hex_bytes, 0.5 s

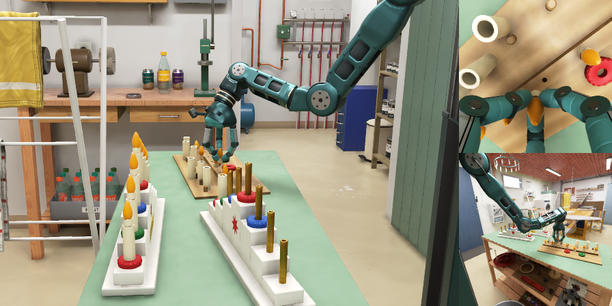R -24 401 1487, 0 100 0, 82 0 57, 9, tips 0 -13 151, 12 7 151, -11 6 151. Base. Camera 479, 0 25 97, 100 -1 0

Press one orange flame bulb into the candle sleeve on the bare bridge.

3A251A5318067F2796EE28008567CD7A77C67AC8627C67A6800800800
